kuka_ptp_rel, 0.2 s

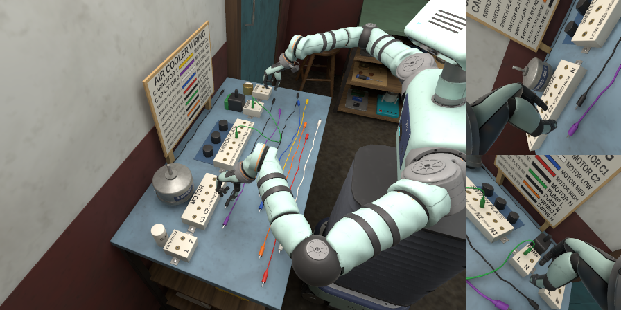R joints 64 78 -49 105 87 -72 63, 576 -300 897, -5 6 -100, 100 7 -4, 12, tips 13 22 105, 13 57 105, 5 36 62. L joints 70 68 -61 113 71 -94 84, 563 260 862, 0 28 -96, -100 6 1, 12, tips 13 -22 104, 13 -57 105, 5 -37 63. Torso joints 179. Base. Camera 362 707 1581, 25 -63 -74, -94 -35 -2

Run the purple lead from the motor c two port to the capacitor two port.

R: PTP_REL {A1 1.34, A2 0.10, A3 -3.00, A4 5.60, A5 -6.03, A6 -8.00, A7 9.17}
R: GRIP(11.5)
L: PTP_REL {A1 -2.55, A2 0.85, A3 -1.29, A4 0.47, A5 -4.68, A6 0.39, A7 0.06}
L: GRIP(12.3)
